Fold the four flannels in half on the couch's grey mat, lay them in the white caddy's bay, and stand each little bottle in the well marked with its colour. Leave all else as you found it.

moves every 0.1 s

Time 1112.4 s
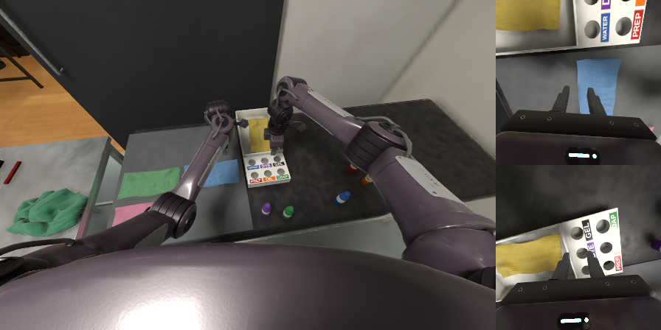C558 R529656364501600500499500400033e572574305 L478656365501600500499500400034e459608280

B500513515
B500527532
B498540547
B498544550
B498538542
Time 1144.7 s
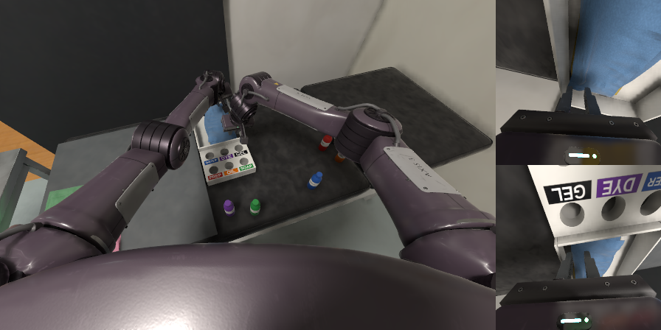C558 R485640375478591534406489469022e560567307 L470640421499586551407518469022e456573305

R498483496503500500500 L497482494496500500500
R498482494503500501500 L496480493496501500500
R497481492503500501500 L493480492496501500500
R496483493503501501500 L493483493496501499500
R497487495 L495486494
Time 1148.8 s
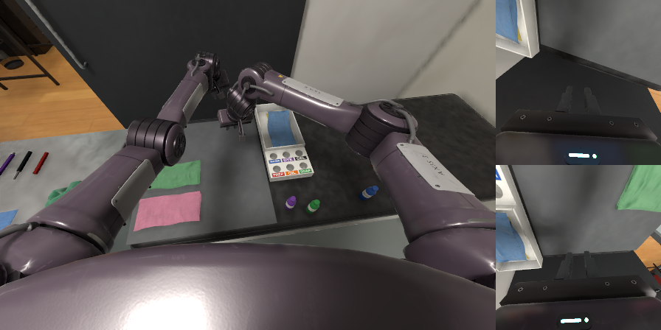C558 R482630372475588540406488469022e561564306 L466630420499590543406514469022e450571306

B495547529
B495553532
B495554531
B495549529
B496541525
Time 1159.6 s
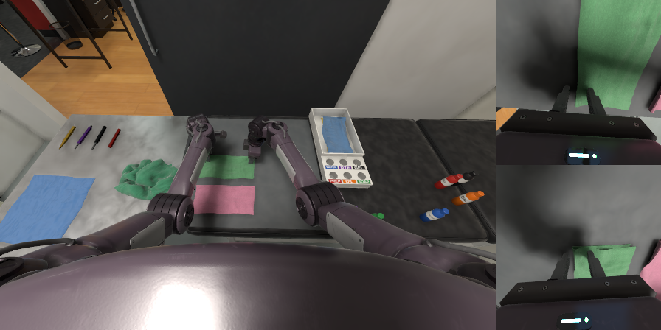C558 R504675365486599500498500400035e544603284 L455675368500600500497500400034e453608280

R500501496500500500494 L500500497500500500494
R501501496 L500500496
R501501495500500500488 L500500495500499500488
R500501494 L500500495
R500501494500500500482 L500500495500500500482
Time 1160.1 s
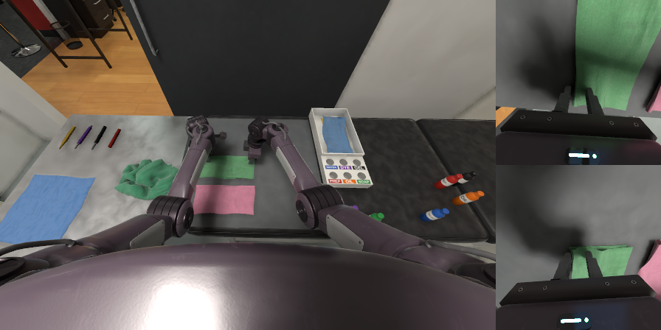C558 R504675363486599500498500400023e544604283 L455675366500600500498500400022e453609279

R500501495 L500500496
R500501495500500500493 L500500496500500500493
R500501494 L500500495
R500501495500500500495 L500500495500500500495
R501501495500500500495 L500500495
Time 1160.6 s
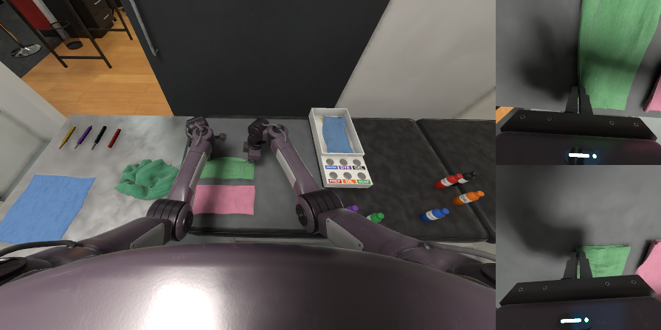C558 R504675361486599501498500400005e544606281 L454675365500600500498500400003e453610277

R501501495 L500500496
hold
hold
hold
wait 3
Re504492511
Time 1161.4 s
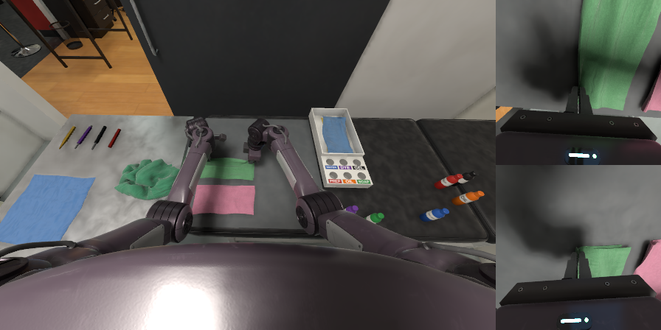C558 R504675361486599501498501400003e544606280 L454675364500600500498500400002e453611276

Re508488517
Re508487517
Re507485517
Re507484518
Re506484517
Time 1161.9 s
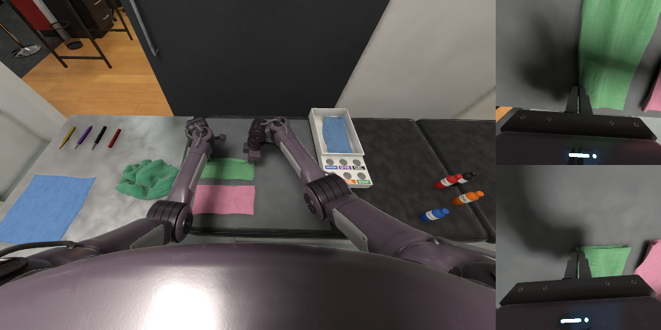C558 R504675361486599501498501400003e549600288 L454675364500600500498500400002e453611276

Re504483516
Re503482516
Re502483515
Re500483514
Re499483512
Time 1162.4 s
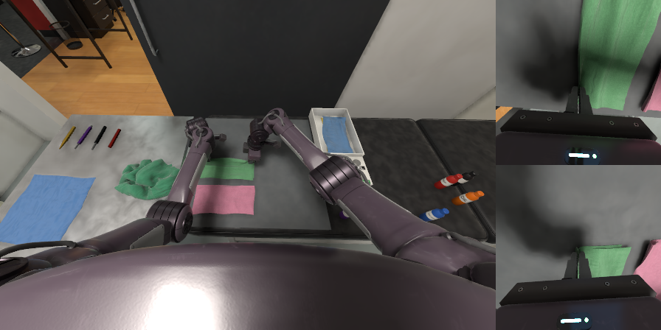C558 R503675361486599501498501400003e551592295 L454675364500600500498500400002e453611276

Re497484511
Re496485510
Re496485509
Re495486508
R501500498e494487507
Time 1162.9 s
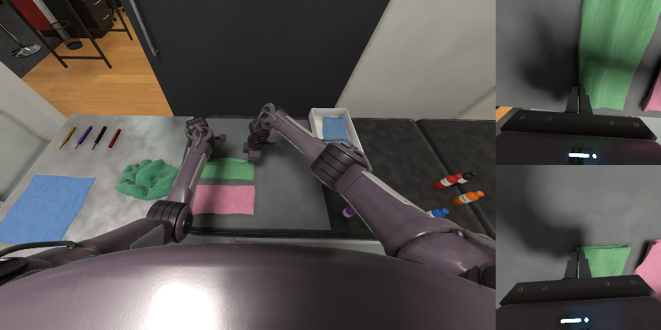C558 R503675361486599501498500400003e552585300 L454675364500600500498500400002e453611276

Re494488507
Re494488506
Re494489505
Re494489505
Re495489505
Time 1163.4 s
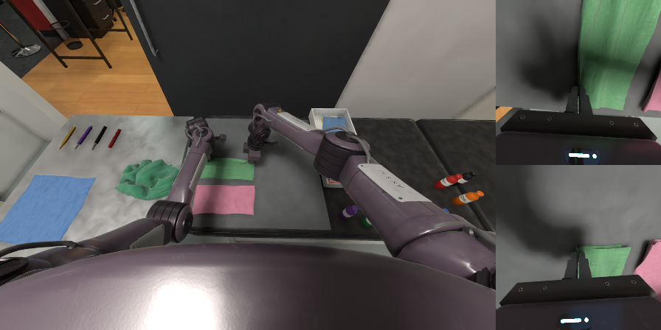C558 R504675360486599500498500400003e551579303 L454675364500600500498500400002e453611276

R501500499e495490504
Re495490504
L500499498
R501498498e499494501 L500498498
R501496498501500500500 L500495498
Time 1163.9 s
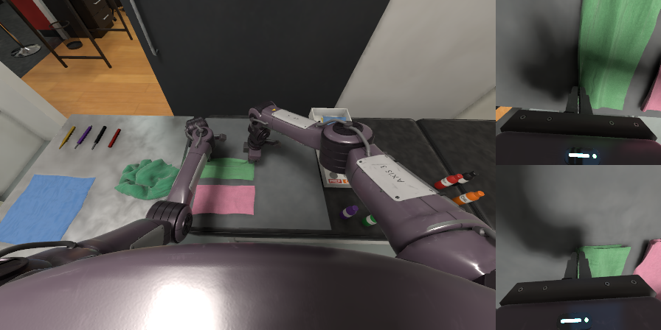C558 R504674360486599500498500400003e552574304 L454675363500600500498500400002e452611276

R501492497502500501500 L500491497501500500500
R501488496502500501500 L500487496503500501500
R501485497502500501500 L500485495503500501500
R500483497503500501500 L500483495503500501500
R500481497503500501500 L500481496503500501500
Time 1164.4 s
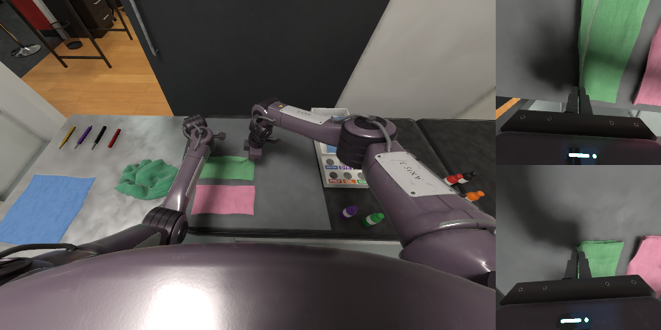C558 R504667359484599505498505400003e561571306 L454667361498600505497505400002e449613272

R500481497503500501500 L500481495503500501500
R500480498504500501500 L500480496503500501500
R500480498504500501500 L500480497504500501500
R500479499504500502500 L500479499504500502500
R500478501504501502500 L499478502504501502500
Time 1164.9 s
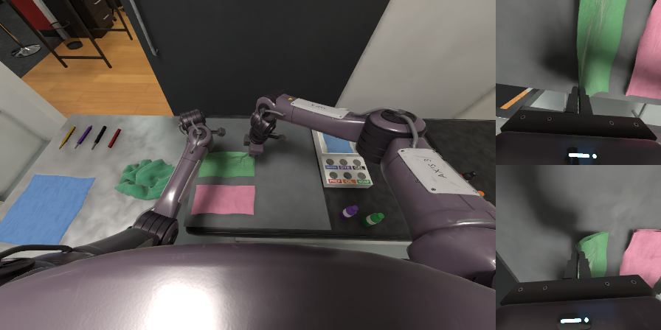C558 R504657359482598511498511401003e571567306 L454657360496599511497511401002e443615269

R499477503504501502500 L499477505504501501500
R499477504504501502500 L499477505505501501500
R499477504505501502500 L499477506505501502500
R498476504505501502500e508489500 L499476507504501502500
R498477503504502503500 L499476509504503501500
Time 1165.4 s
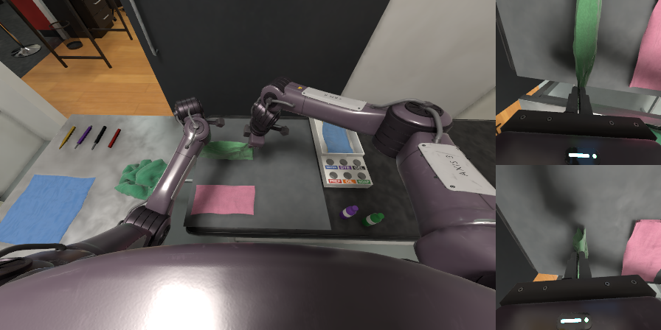C558 R503643362478595521494520402003e577562305 L454643365493598520494520402002e438613272

R496477502502504503500 L497476512504505502500
R494477501500507504500 L496477514502507502500
R492477501500509505500 L495477516501509502500
R490478500499511505500 L494478518501510502500
R488479499497512505500 L494478520500512503500
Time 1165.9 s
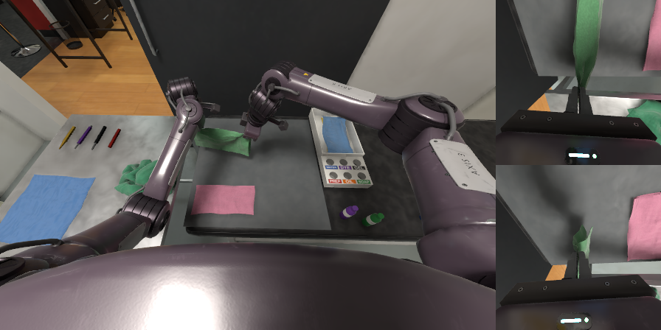C558 R498631363474593525477519405003e578559305 L451631374493597524477522405002e438609279

R487481499497512506500e493493503 L494480520500513503500
R486483499497513506500e495493502 L493483520500513503500
R484485498498513507500e494497502 L494486520499514503500
R483488498499513507500e494503501 L494488520499514503500
R482490498499514507500e492506501 L494489519500514503500
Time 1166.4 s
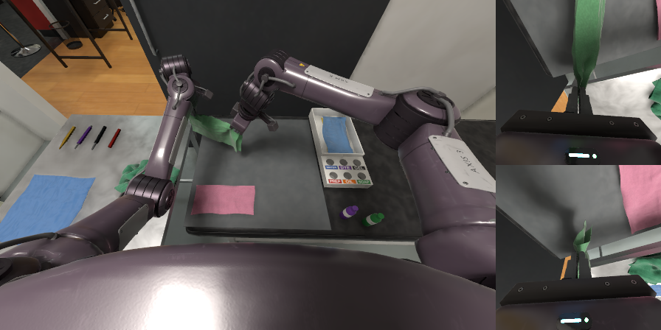C558 R490623363469591528451510413003e576557306 L447623386494597524452518414002e442601288

R482492498498514507500e492505501 L494491518500514503500
R481492499499514507500 L493491519499514503500
R480492499499514507500 L494491518499514503500
R479491500499514506500 L495491518500514503500
R478491500499514506500 L495491517500514503500
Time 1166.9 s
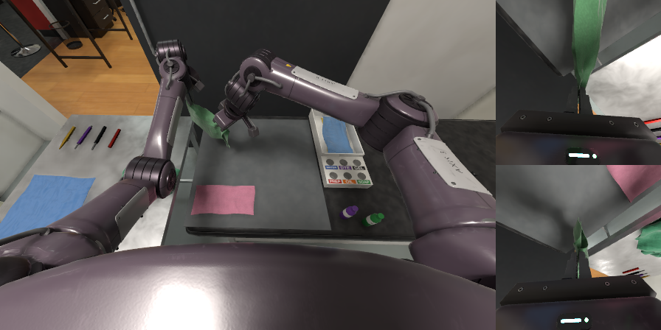C558 R478619363466588535429500430003e570560307 L444619397495597524429514431002e444592296

R477491500499514506500 L495491517501514503500
R478492501499515505500 L496491516501514503500
R477492502500515505500 L496491515500514503500
R477492502500514505500 L496491515500514503500
R478492502500513505500 L497492513501513503500
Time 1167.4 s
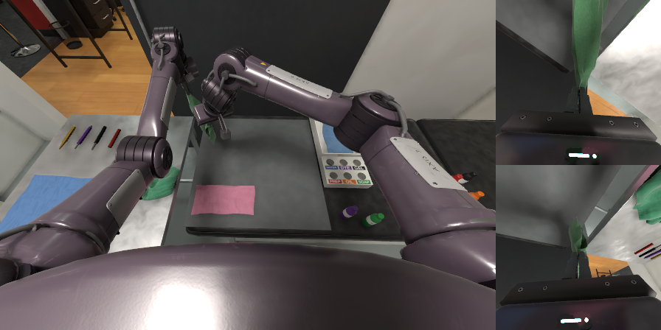C558 R465615364468585542413491452003e558560308 L442615407497597525412509453002e444581303

R481492502500512504500 L497492511501512502500
R484493501500510504500 L498493509501510502500
R488495501501508503500 L499494506501507502500
R493497500501505502500 L500496503501505501500
R496497499500503501500 L500497501
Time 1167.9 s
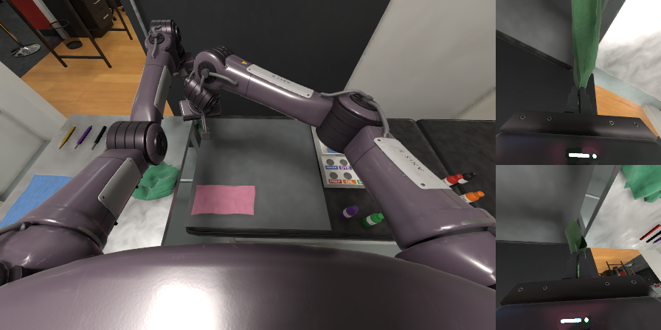C558 R458612366471583547407487466003e549560308 L441612412498596527406507466002e444573306

hold
L501499498500501501500
hold
hold
hold
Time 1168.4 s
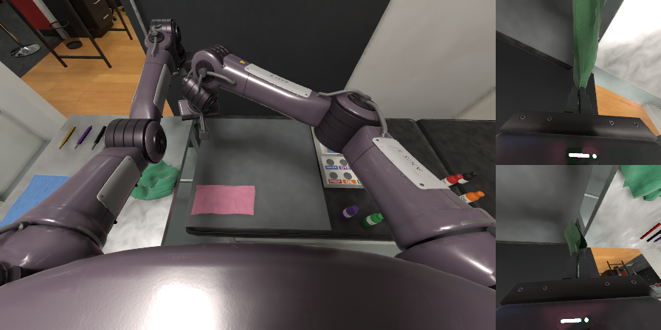C558 R457612366471583547407486467003e548560307 L441612412498596526406507467002e444572307

hold
R502499498 L501498496
hold
hold
hold
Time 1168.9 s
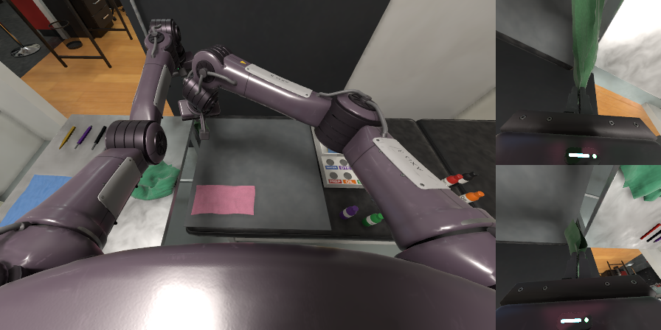C558 R457612366471583547407486467003e548560307 L441612412498596527406507467002e444573306

hold
L501499497
hold
hold
hold
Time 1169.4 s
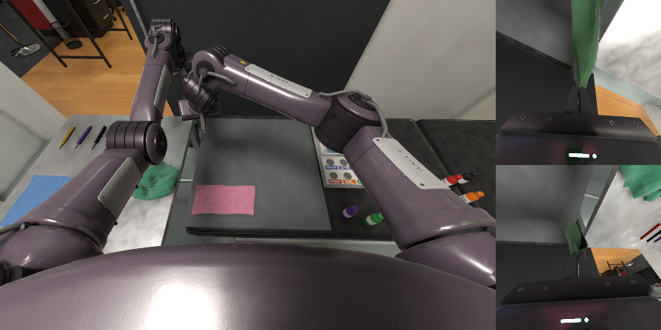C558 R457612366471583547407486467003e548560307 L441612411498596527406507467002e444573306

hold
hold
hold
hold
hold
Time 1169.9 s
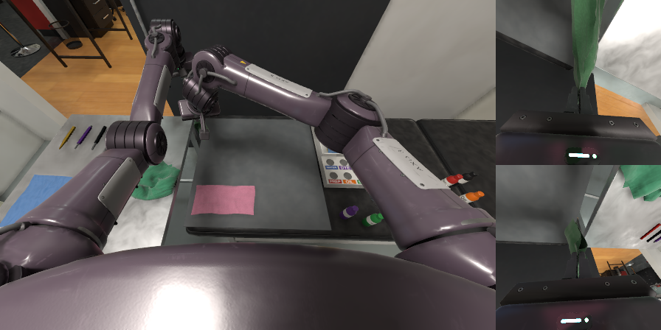C558 R457612366471583547407486467003e548560307 L441612411498596527406507467002e444573306

hold
hold
hold
B500494496
B501481489
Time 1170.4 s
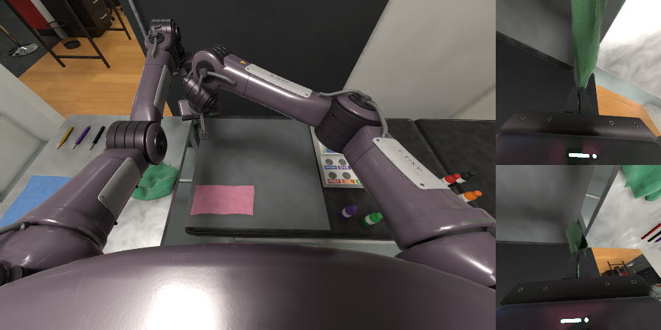C558 R458612366472583547407487467003e548560308 L441612411498596527406507467002e444573306

B502466480
B503453472
B503446467
B502445466
B502448468
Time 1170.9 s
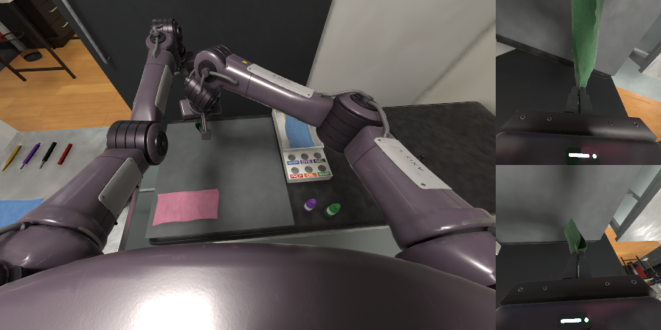C558 R458612366471583547407486467003e548560307 L441612411497596526406506467002e443573306

B502457473
B501469481
B501484489
B502493495
B505488491
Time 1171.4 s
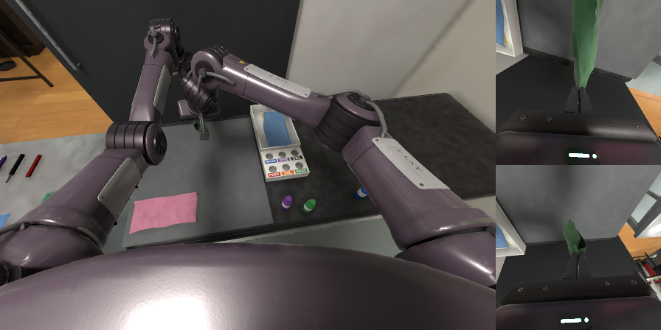C558 R457612366471583547407486467003e547560308 L440612411498596527406507467002e443573306

B510474483
B514460474
B517450467
B518446464
B518448466
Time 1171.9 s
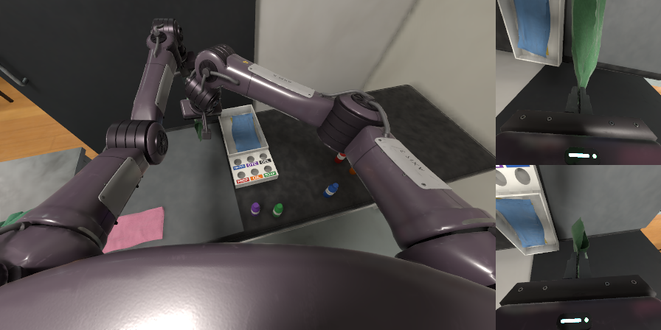C558 R458612366471583547407486467003e543560306 L441612411497596526406506467002e439572304

B516454470
B513464476
B508476484
B503490493
hold
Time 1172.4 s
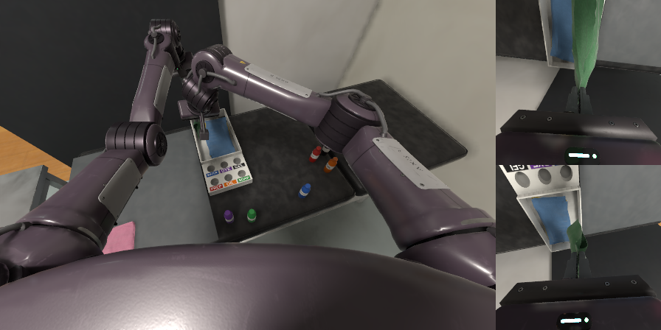C558 R456612365471583547407486467003e546560307 L440612411497596526406506467002e441573305

hold
hold
hold
hold
hold
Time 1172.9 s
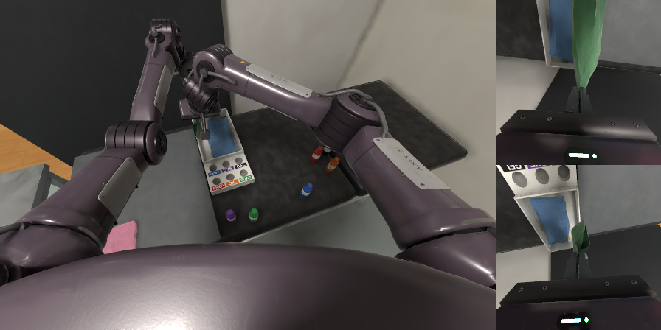C558 R458612366471583547407486467003e548560307 L441612411498596527406507467002e444573306

hold
hold
hold
hold
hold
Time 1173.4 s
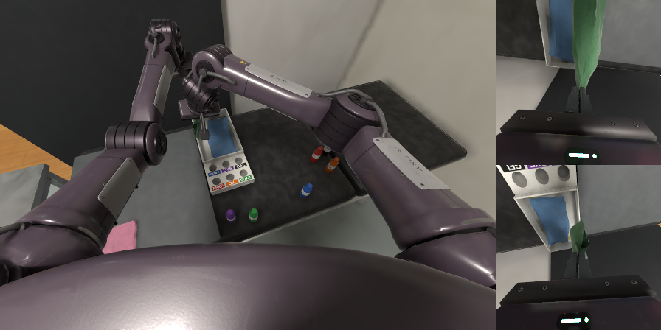C558 R457612366471583547407487467003e548560307 L441612411498596527406507467002e444573306

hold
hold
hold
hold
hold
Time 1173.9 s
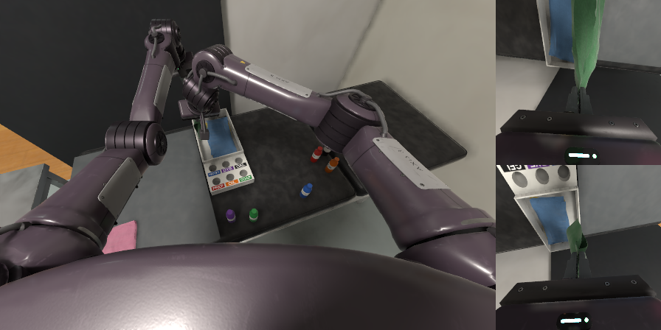C558 R457612366471583547407486467003e548560307 L441612411498596527406507467002e444573306

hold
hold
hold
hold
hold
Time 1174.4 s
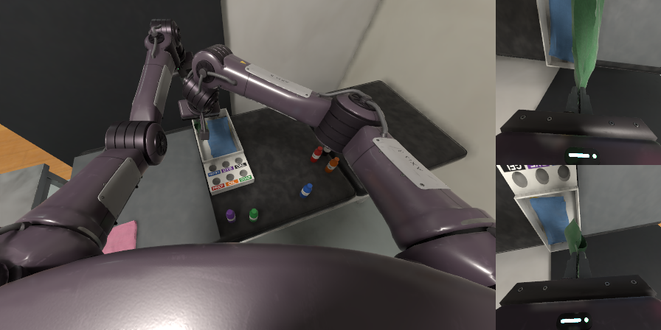C558 R457612366471583547407486467003e548560307 L441612411498596527406507467002e444573306

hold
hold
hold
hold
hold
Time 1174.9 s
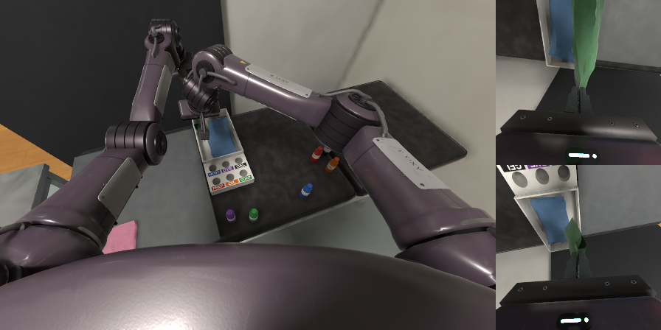C558 R457612366471583547407486467003e548560307 L441612411498596527406507467002e444573306

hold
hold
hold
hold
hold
